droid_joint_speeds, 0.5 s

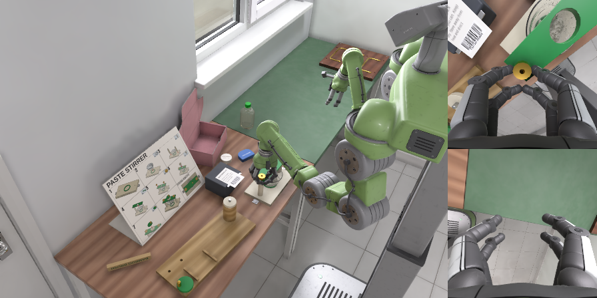R joints 45 -12 51 95 62 -150 89, 386 -501 269, 24 -24 -94, 27 -91 30, 66, tips 19 -41 147, 18 41 147, -18 41 147, -18 -41 146. L joints -27 -17 69 49 136 125 -154, 450 13 128, 0 0 -100, -73 -69 0, 26, tips 19 21 147, 18 -22 147, -18 -7 142, -18 7 142. Torso joints 789. Base. Camera -28 1017 1275, 41 -62 -67, -83 -56 0

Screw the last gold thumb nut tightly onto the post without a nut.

[0.00, 0.00, 0.00, 0.00, 0.00, 0.00, 0.00, 0.48, 0.000, 0.000, 0.000, 0.000, 0.000, 0.000, 0.000, 0.000, 0.000, 0.000, 0.000, 0.000, 0.00, 0.00, 0.00, 0.00, 0.00, 0.00, 0.00, 0.68, 0.000, 0.013, -0.001, 0.000, -0.017, 0.000, 0.000, -0.033, 0.007, 0.000, 0.033, 0.007, 0.000, 0.000, 0.000, 0.000]
